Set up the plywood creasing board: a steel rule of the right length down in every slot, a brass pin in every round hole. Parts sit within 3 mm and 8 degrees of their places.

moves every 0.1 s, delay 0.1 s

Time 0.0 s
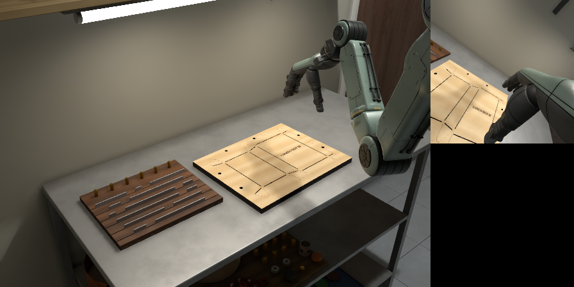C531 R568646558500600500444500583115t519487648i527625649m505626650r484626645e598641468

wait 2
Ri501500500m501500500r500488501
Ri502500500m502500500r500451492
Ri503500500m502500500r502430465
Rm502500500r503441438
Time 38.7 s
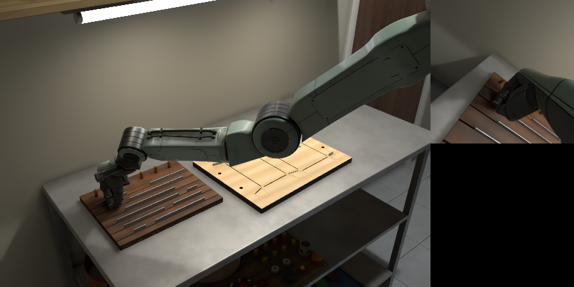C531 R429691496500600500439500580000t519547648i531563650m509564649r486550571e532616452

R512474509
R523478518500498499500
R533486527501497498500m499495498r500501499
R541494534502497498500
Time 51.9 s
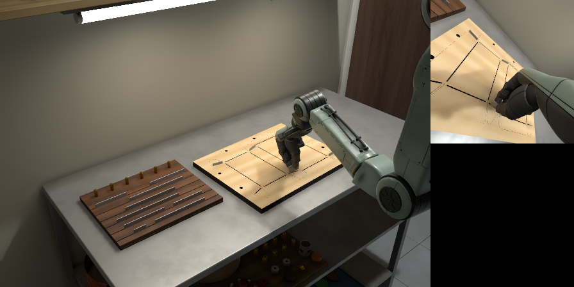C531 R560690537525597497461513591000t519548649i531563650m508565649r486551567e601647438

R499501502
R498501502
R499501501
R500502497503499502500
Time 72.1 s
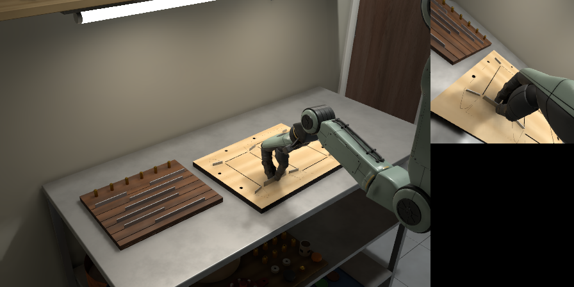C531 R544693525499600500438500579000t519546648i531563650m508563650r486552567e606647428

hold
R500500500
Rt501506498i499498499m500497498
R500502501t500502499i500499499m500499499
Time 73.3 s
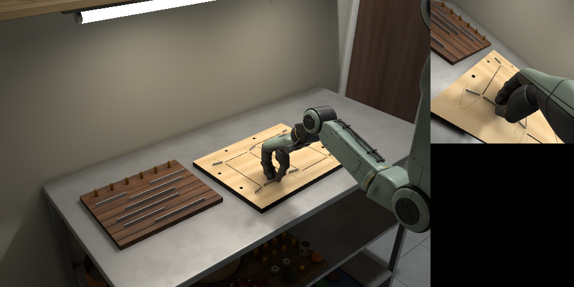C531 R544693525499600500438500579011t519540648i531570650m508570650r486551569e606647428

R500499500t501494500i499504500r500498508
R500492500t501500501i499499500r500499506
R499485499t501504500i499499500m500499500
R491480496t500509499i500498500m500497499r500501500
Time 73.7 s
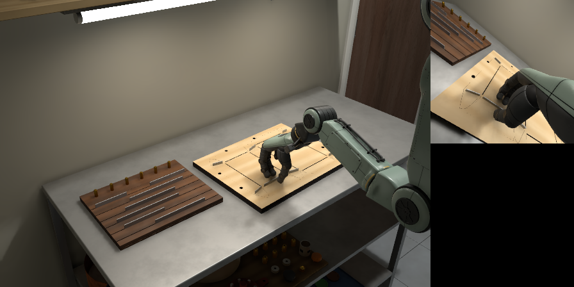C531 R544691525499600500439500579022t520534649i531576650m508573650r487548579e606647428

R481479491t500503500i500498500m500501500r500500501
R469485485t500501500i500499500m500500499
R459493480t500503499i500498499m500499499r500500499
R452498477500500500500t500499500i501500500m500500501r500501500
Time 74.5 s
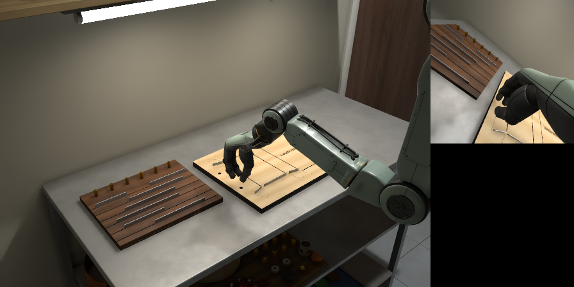C531 R510684509500600500439500579008t520544647i530572649m508571649r487549577e597646438

R445499473
R445499473
R445500473m500501501
R445500474
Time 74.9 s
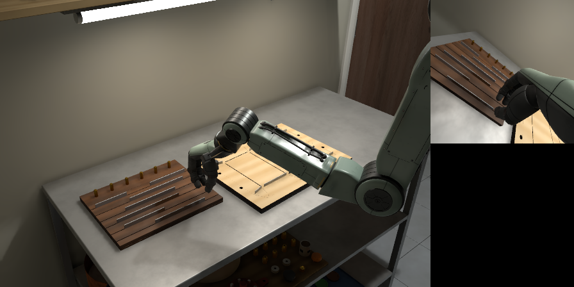C531 R485684497500600500439500579015t520539648i530573649m508573649r487548580e582644442

R446499474
R451499476
R456500479500501501500
R464503483
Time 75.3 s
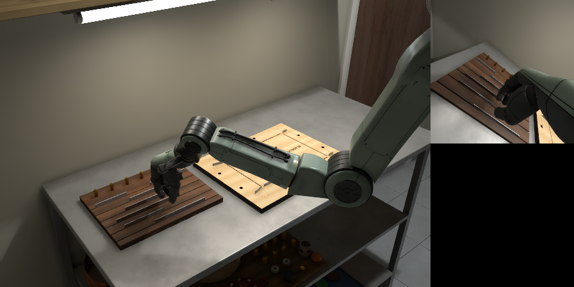C531 R462684487500600500439500579016t520539648i530573650m508573650r487549580e564638443

R472507487
R483511491
R492512496
R498508499
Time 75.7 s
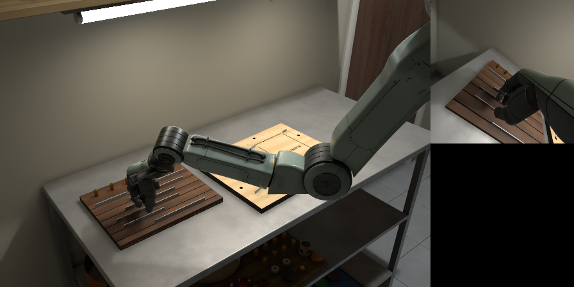C531 R451687482500600500440500580016t520539648i530573650m508573650r487549580e557635443

R500502500
hold
hold
hold
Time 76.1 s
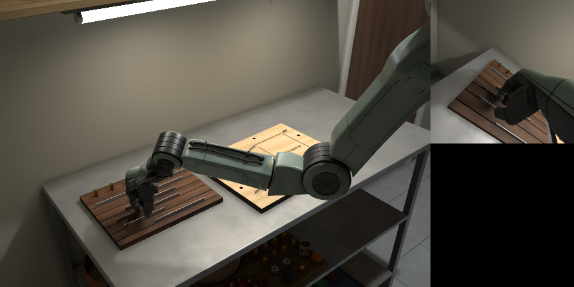C531 R450689482500600500440500580016t520539648i530573650m508573650r487549580e557635443

R500506501t500503500i500498500m500496500
R500511500t500504500i500496500m500495500
R500512500500499500500t500504500m500495500
R501511500t500504500i500496500m500495499
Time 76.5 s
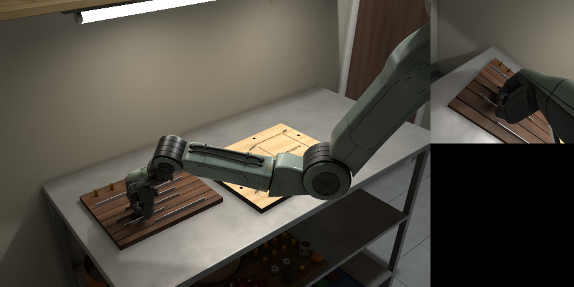C531 R450692482500600500439500579008t520542648i530570650m508569650r487549580e557635443

R501507500500500500500i500496500m500495499
Rt499503500i500496500m500496500
Rt499504500i500496500m500496500
Rt499499500i500496500m500501500
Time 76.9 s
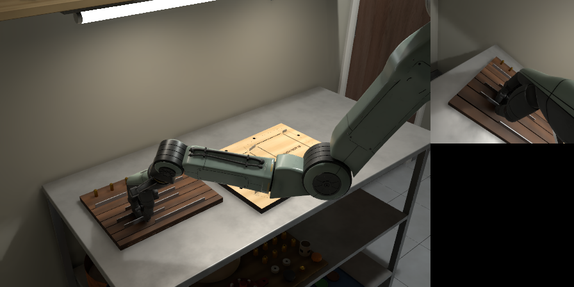C531 R451694482500600500439500579000t520545649i531565650m508564650r487549580e557635443

Rt500501500i500501500m500499500
Rt500504498i500500499m500498499r500500498
Rt501509497i499498498m500496498r500500496
Rt501510497i499496499m500495498
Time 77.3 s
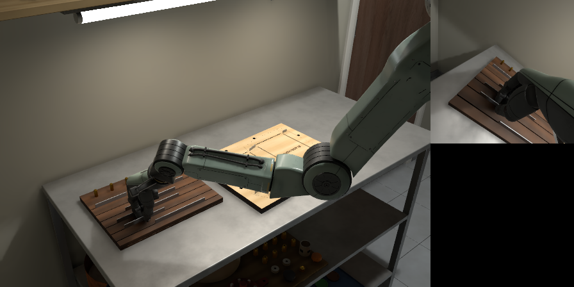C531 R451694482500600500439500579000t520546648i531565649m508564649r487549578e557635443

R500501500t501508498r500500496
R500500500r500500497
R500493500r500500497
R501485501r500501497
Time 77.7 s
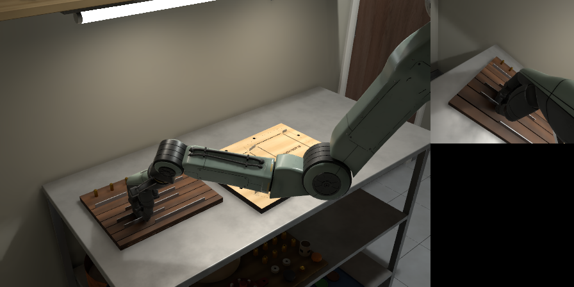C531 R451693482500600500439500579000t520547648i530564650m509563650r487549574e557635443

R504476505t501509497m499494497r500501497
R509473511500500499500
R518478522i499496499m499495498r500501497
R528487533501500499500
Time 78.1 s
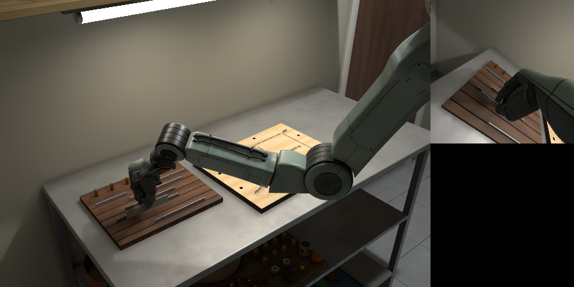C531 R455683487500600500439500579000t520547648i530565650m508563649r487550570e560636444

R535494541
R539498546501499498500r500501498
R540500547
R539500547501500499500
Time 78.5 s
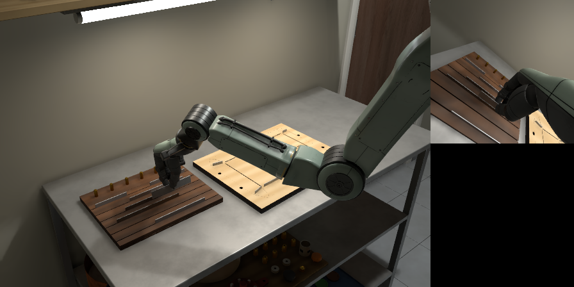C531 R472681506502600502438500579000t520547648i530564650m508562650r486551567e570640449

R540500547501500498500
R540500548
R540500548501500499500
R540500547502500498500
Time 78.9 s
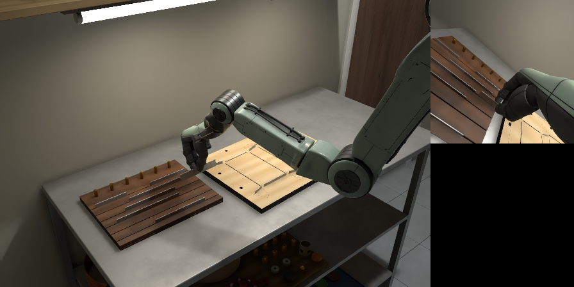C531 R491681527503600502438500578000t520547648i530564650m508562650r486551567e578641453

R540499546
R540499547501500499500
R539500548502499499500
R539500547502499498500
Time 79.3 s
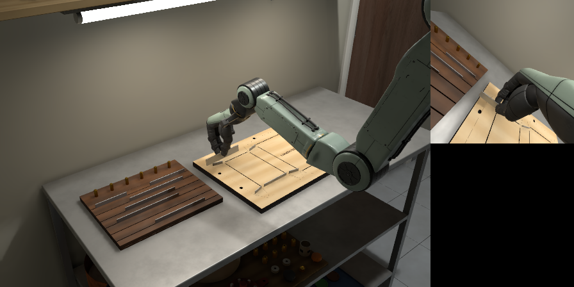C531 R509681548505600504437500578000t520547648i530564650m508562650r486551567e582641459

R540500547
R540499547501500499500
R540499547502500499500
R539500546502500498500
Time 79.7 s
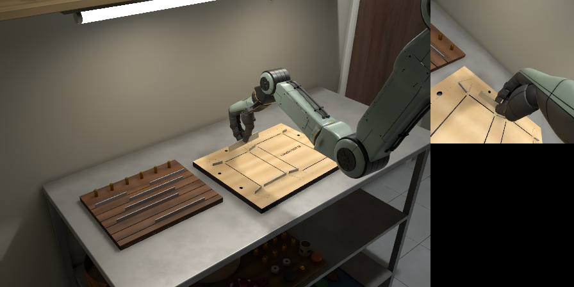C531 R527681568507600506436500577000t520547648i530564650m508562650r486551567e585638469

R535500542
R532500538501500499500t500508498i500496498
R527502531
R521505524501500499500
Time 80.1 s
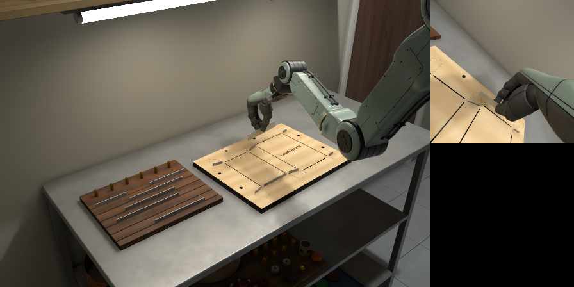C531 R542682585508599506436501577000t520546648i531564649m508562650r486551567e588634480

R513509515
R506512507
R502508502
R500502500501500500500
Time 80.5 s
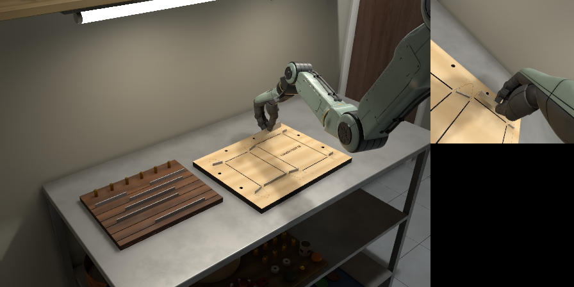C531 R546686589509599507436501577000t520546649i531564649m508563650r486551567e588633483

hold
hold
hold
R500503500498498498500
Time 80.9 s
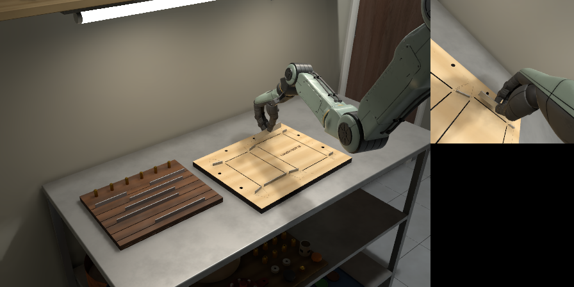C531 R546686589509599507436500577000t520546649i531564649m508563650r486551567e589633483

R500505501496496496500
R500506501496495496500
R500506501496496497500
R501505500497498498500
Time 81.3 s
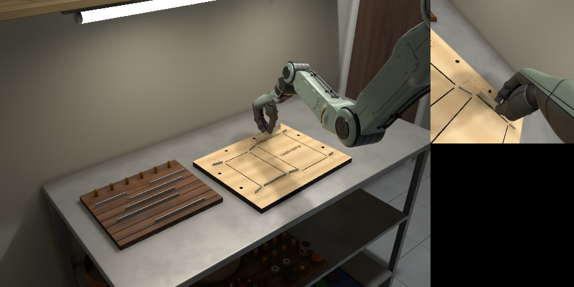C531 R546689589514599502432508572000t520546649i531564649m508563650r486551567e587630487

R501503500
R500503500500502500500
R500502501501505500500
R499501501500505500500
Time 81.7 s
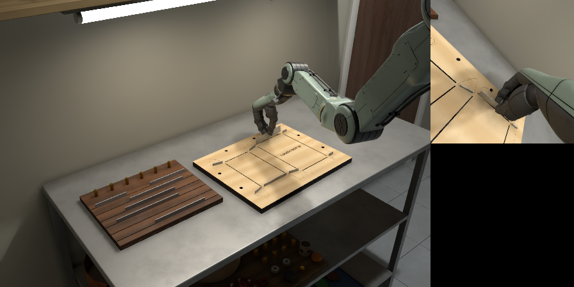C531 R547690590515599501434509574000t520546649i531564649m508563650r486551567e587630488

R499500501500505500500
R499499501501505500500
R499500500501504500500
R500501498502498501500
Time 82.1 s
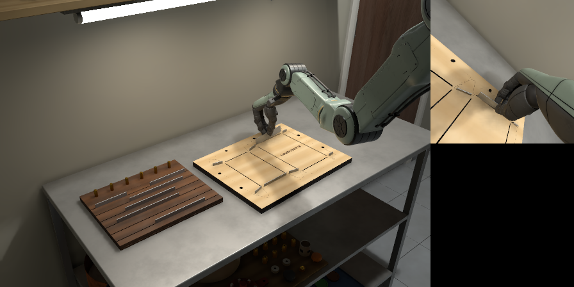C531 R546690590515599500439509579000t520546649i531563649m508563650r486551567e586630487

R501502497503492503500
R501503496503493506500
R501505497501497508500
R503505500497500508500
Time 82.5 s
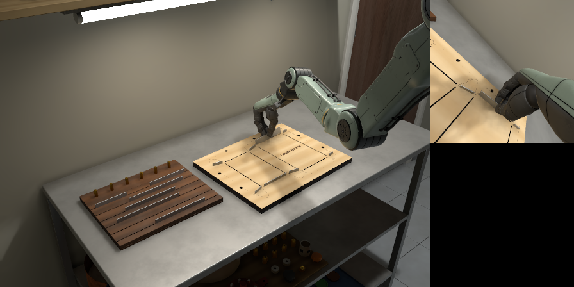C531 R546691589507600505432501574000t520546649i531564649m508562650r486551567e589632484

R503504502495500507500
R502502502496500505500
hold
hold
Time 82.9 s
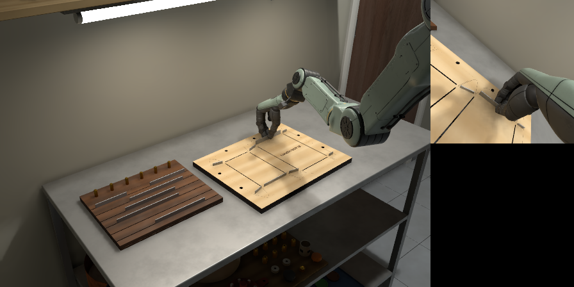C531 R547693589499600500432500574000t520546649i531564649m508562650r486551567e591631487

R500502500t500507498i499497499m500497498
R500504500501500499500t500502499i500499499m500499499
Rt500499500i500501500m500501500
hold
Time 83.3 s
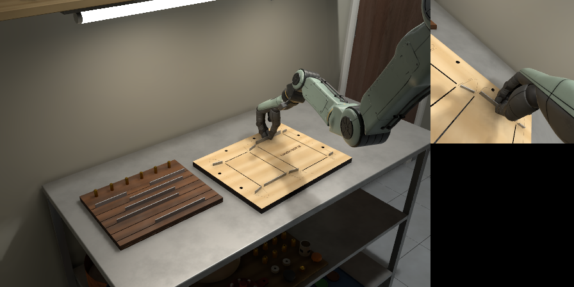C531 R547693589500600500433500574000t520545649i531564649m508563650r486551567e591631486

Rt500499500i500501500m500501500
Rt500499500i500501500m500501500
Rt500497500i500503500m500503500
Rt500492500i500507500m500509500r500499504
Rt500491500m500509500r500497507
Rt500491500i500505501r500498509
